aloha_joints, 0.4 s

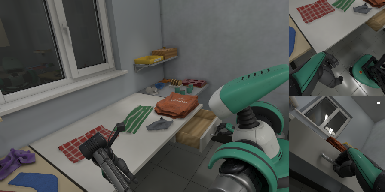R joints -16 -5 55 117 123 -51 -95, 371 -462 690, 85 0 -53, 53 2 85, 0, tips 15 42 123, 21 53 124, 5 50 124, -13 56 121, -28 58 110. L joints 80 83 -28 94 114 -114 16, 420 400 949, -58 -28 -77, -81 29 50, 40, tips 15 -20 124, 21 -75 126, 4 -74 125, -13 -75 122, -28 -77 109. Torso joints 85. Base. Camera 47 728 1442, 60 -72 -35, -78 -61 -9
[1.400, 1.452, -0.484, 1.634, 1.986, -1.992, 0.274, 0.41, 0.015, -0.020, 0.124, 0.021, -0.075, 0.126, 0.004, -0.074, 0.125, -0.013, -0.075, 0.122, -0.028, -0.077, 0.109, -0.277, -0.094, 0.958, 2.049, 2.138, -0.885, -1.651, 0.00, 0.015, 0.042, 0.123, 0.021, 0.053, 0.124, 0.005, 0.050, 0.124, -0.013, 0.056, 0.121, -0.028, 0.058, 0.110, 0.085, 0.000, 0.000, 0.000]

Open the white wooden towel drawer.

[1.398, 1.456, -0.484, 1.635, 1.988, -1.989, 0.271, 0.42, 0.015, -0.019, 0.124, 0.021, -0.075, 0.126, 0.004, -0.074, 0.125, -0.013, -0.075, 0.122, -0.027, -0.076, 0.109, -0.296, -0.115, 0.981, 2.060, 2.160, -0.911, -1.653, 0.00, 0.018, 0.067, 0.111, 0.020, 0.041, 0.119, 0.005, 0.043, 0.121, -0.012, 0.054, 0.120, -0.028, 0.056, 0.109, 0.085, 0.000, 0.000, 0.000]
